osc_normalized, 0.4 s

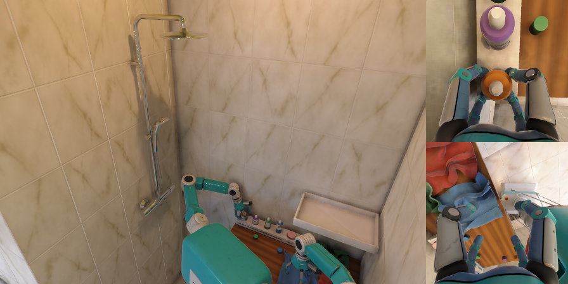R 302 -233 187, 0 0 -100, -71 70 0, 81, tips 0 -47 123, 47 0 123, 0 47 123, -47 0 123. L 453 287 60, 19 -34 -92, -38 -89 25, 41, tips 0 28 122, 28 0 123, 0 -27 123, -28 0 123. Base. Camera -506 -622 1357, 53 69 -49, 79 -61 0

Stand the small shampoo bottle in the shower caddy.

[0.000, 0.000, 0.000, 0.000, 0.000, 0.000, -0.29, 0.000, 0.000, 0.000, 0.000, 0.000, 0.000, 0.000, 0.000, 0.000, 0.000, 0.000, 0.000, 0.001, -0.003, -0.009, 0.000, 0.000, 0.000, 0.58, 0.000, 0.000, 0.000, 0.006, 0.000, 0.000, 0.000, 0.000, 0.000, 0.000, 0.000, 0.000, 0.000, 0.000, 0.000]
